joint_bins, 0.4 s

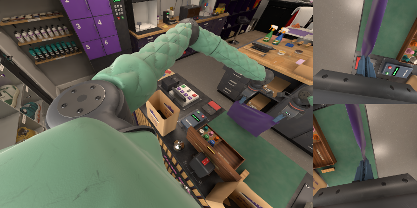R joints 88 24 -104 80 -90 74 -32, 893 -45 1113, 0 0 -100, 100 -3 0, 3. L joints 92 29 -115 81 96 -66 -42, 900 153 1084, 0 0 -100, -100 3 0, 3. Torso joints 942. Base. Head 55 50. Camera 115 64 1696, 36 53 -77, 82 -57 -1

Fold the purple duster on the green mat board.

127 132 126 140 124 126 137 12 130 132 122 140 125 133 136 10 126 128 128 128 128 128
